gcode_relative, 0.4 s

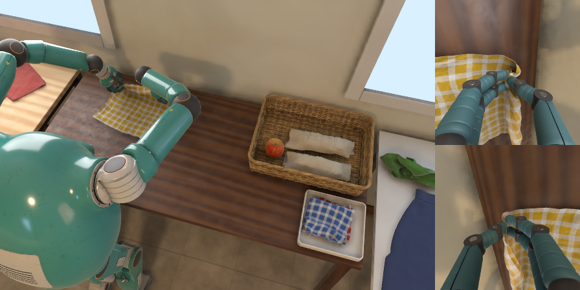R 634 -119 855, 45 -17 -88, -87 14 -47, 0, tips 0 -6 146, 12 4 147, -12 3 148. L 652 128 828, 43 -8 -90, 89 -16 43, 0, tips 0 7 146, 12 -7 146, -12 -5 147. Base. Camera -381 -610 2050, 56 15 -81, 28 -96 2

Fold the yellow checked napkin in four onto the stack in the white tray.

T1 G91 G1 X-23.4 Y3.6 Z7.3 A0.4 B3.1 C-0.6 S0.0
T2 G91 G1 X-12.8 Y2.3 Z1.2 A1.5 B5.4 C-0.2 S0.0
